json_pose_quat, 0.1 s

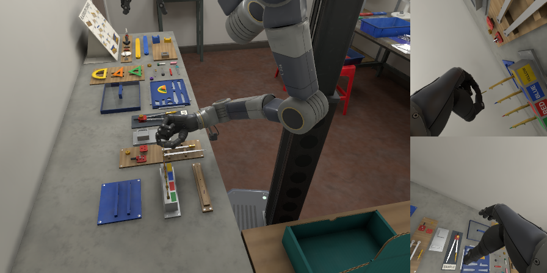R 427 -43 469, 0 0 -100, 100 0 0, 96, tips 15 -12 123, 21 106 124, 4 106 125, -13 107 122, -28 104 102. L 361 200 138, 41 90 -17, -91 42 1, 0, tips 18 -39 106, 19 -51 108, 7 -44 68, -10 -41 61, -22 -40 55. Base. Camera 187 850 700, 5 -78 -62, -100 -7 0
{"right": {"position": [0.427, -0.043, 0.469], "rotation": [0.000, 0.707, 0.707, -0.001], "gripper": 0.096, "thumb": [0.015, -0.012, 0.123], "index": [0.021, 0.106, 0.124], "middle": [0.004, 0.106, 0.125], "ring": [-0.013, 0.107, 0.122], "little": [-0.028, 0.104, 0.102]}, "left": {"position": [0.361, 0.200, 0.138], "rotation": [0.540, -0.412, 0.645, 0.350], "gripper": 0.000, "thumb": [0.018, -0.039, 0.106], "index": [0.019, -0.051, 0.108], "middle": [0.007, -0.044, 0.068], "ring": [-0.010, -0.041, 0.061], "little": [-0.022, -0.040, 0.055]}, "base": [0.000, 0.000, 0.000]}

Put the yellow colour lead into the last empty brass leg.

{"left": {"position": [0.364, 0.202, 0.138], "rotation": [0.544, -0.406, 0.647, 0.347], "thumb": [0.018, -0.042, 0.105], "index": [0.019, -0.049, 0.107], "ring": [-0.011, -0.041, 0.061], "little": [-0.021, -0.040, 0.055]}}
